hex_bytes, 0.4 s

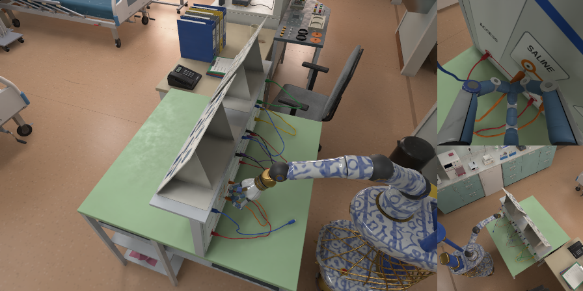R 57 998 571, -65 76 -4, 0 5 100, 0, tips 0 -7 133, 6 4 130, -6 8 134. Base. Camera 1185, 0 75 66, 100 0 0

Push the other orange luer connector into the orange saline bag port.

85980E84F7E473F884FFF800800800800800800800800800800800800
